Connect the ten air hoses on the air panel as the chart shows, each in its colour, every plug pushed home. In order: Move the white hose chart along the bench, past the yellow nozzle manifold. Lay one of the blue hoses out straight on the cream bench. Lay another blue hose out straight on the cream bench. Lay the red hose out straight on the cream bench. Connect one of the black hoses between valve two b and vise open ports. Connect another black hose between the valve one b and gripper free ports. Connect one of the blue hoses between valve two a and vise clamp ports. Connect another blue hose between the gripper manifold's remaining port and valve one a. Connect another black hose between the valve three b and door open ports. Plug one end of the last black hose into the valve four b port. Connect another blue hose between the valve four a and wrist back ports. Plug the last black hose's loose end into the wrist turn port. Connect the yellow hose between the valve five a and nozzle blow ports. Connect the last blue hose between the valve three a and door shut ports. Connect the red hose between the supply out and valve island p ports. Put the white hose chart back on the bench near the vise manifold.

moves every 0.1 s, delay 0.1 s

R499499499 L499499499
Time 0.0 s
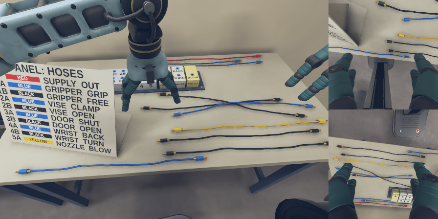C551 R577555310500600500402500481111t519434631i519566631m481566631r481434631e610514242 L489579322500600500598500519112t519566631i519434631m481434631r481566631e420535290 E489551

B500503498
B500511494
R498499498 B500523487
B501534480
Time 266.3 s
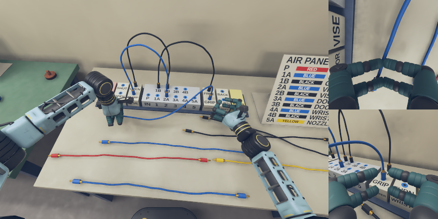C554 R556636357466506594594501534015t519484609i519516609m481515609r481485609e583616231 L447654348504600502510502401000t519506609i519493608m481496606r481505607e402590284 E500554

L500526498
L500514499
hold
hold
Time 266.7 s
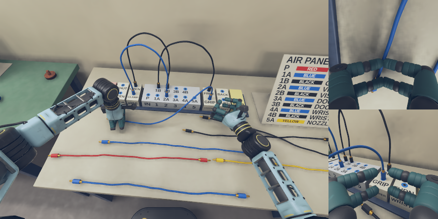C554 R556635357466506594594501534015t519484609i519516609m481515609r481485609e583616231 L447663348500600500508500400000t519506609i519493608m481496606r481505607e406591285 E500554

hold
hold
L500499499t500489488i500517482m500514486r500486485
L500498499t500499496i500505494m500502497r500498496
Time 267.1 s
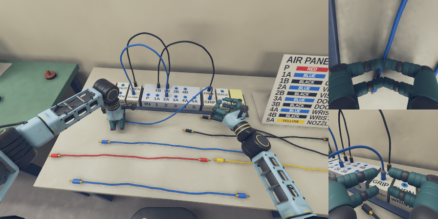C554 R556635357466506594594501534015t519484609i519516609m481515609r481485609e583616231 L447663348500600500508500400000t519506609i519493608m481496606r481505607e406592285 E500554

L500495499t500508500i500494500m500491502r500509502
L500480499t500509501i500491501m500489503r500510503
L500467499t500509502i500490502
L499469499t500504501i500495501r500505501
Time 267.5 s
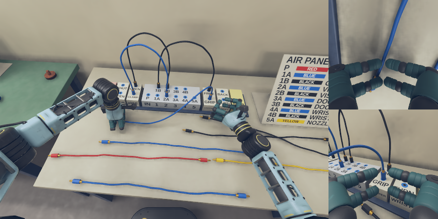C554 R556635357466506594594501534015t519484609i519516609m481515609r481485609e583616231 L447661348500600500508500400007t519512608i519489608m481490608r481511608e405591285 E500554

Lt500501500
L499493499t500499500r500501500
Li500501500
hold
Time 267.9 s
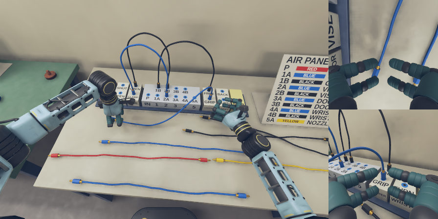C554 R556635358466506594594501534015t519484609i519516609m481515609r481485609e583616231 L447654348500600500508500400016t519516609i519484609m481485609r481515609e403589286 E500554

hold
hold
hold
L500499499
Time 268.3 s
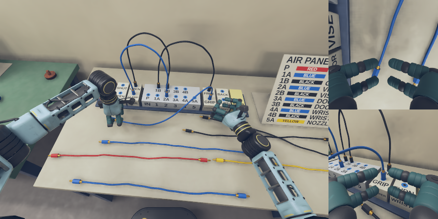C554 R556635357466506594594501534015t519484609i519516609m481515609r481485609e583616231 L447654348500600500508500400015t519516609i519485609m481484609r481515609e403589286 E500554

L501500499500503500500t500501500i500499500r500501500
L501501500500509500500
L501502501500514500500
L501502502500518500500
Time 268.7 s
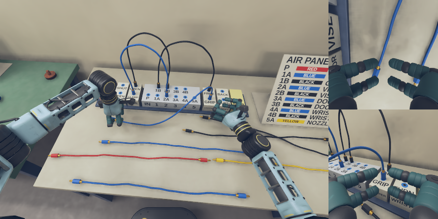C554 R556635357466506594594501534015t519484609i519516609m481515609r481485609e583616231 L447654348500600500505500400016t519516609i519484609m481484609r481516609e404589286 E500554

L501502502500519500500
L501502502500519500500
L500502502500517500500
hold
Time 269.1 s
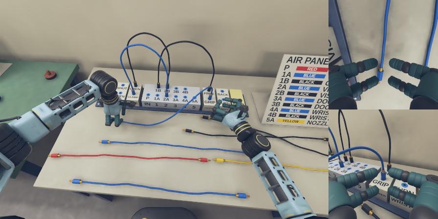C554 R556635357466506594594501534015t519484609i519516609m481515609r481485609e583616231 L448655349500600500485500401017t519517609i519484609m481484609r481516609e404589287 E500554

hold
hold
hold
L500509499
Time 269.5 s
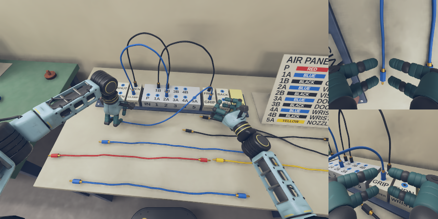C554 R556635357466506594594501534015t519484609i519516609m481515609r481485609e583616231 L448655350500600500476500403017t519517609i519484609m481484609r481516609e405588287 E500554

L500517499501501501500
L500524499
L500523499
L500519499
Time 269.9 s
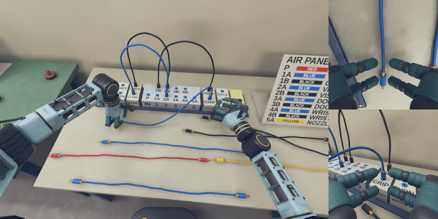C554 R556635357466506594594501534015t519484609i519516609m481515609r481485609e583616231 L448660350500600500475500403017t519517609i519484609m481484609r481516609e406590287 E500554

L500514499
L500508499
L499504499
Lm500499500
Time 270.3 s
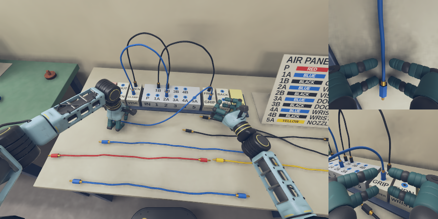C554 R556635357466506594594501534015t519484609i519516609m481515609r481485609e583616231 L448665350499600500475500403016t519516609i519484609m481485609r481516609e408591287 E500554

hold
hold
Lt500495500i500505500m500505500r500495500
hold
hold
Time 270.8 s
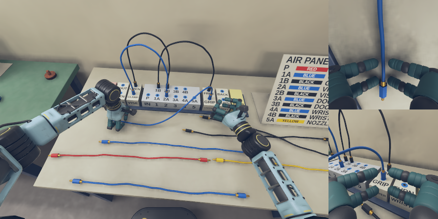C554 R556635358466506594594501534015t519484609i519516609m481515609r481485609e582616232 L447665350500600500475500403011t519514608i519486608m481486609r481514609e408591287 E500554

Lt500496501i500504501m500504501r500496501
Lt500496501i500504501m500504501r500496501
Lt500496501i500504501m500499501r500501501
Lt500495500i500505500
